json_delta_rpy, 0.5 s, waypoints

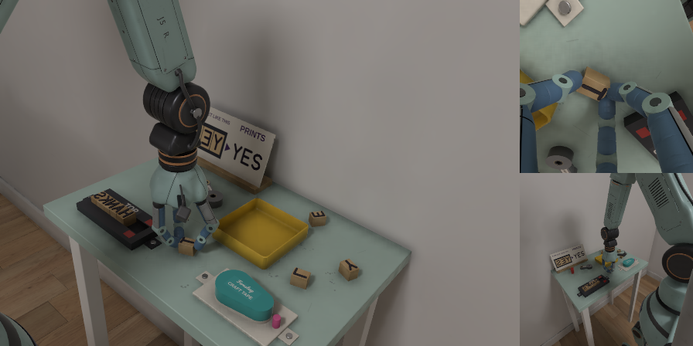R 339 -58 28, 0 0 -100, -25 97 0, 18, tips 0 -34 146, 7 5 147, -7 5 147. Base. Camera -147 -479 550, 75 42 -52, 53 -85 7

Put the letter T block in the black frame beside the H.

{"arm": {"position": {"x": 0.9, "y": 11.5, "z": 43.1}, "rotation": {"roll": -1.3, "pitch": -0.2, "yaw": -19.3}, "grip": 0.03, "thumb": {"thumb_x": 0.0, "thumb_y": 10.1, "thumb_z": -2.8}, "index": {"index_x": -5.0, "index_y": -6.2, "index_z": -3.4}, "middle": {"middle_x": 4.3, "middle_y": -6.1, "middle_z": -3.1}}}
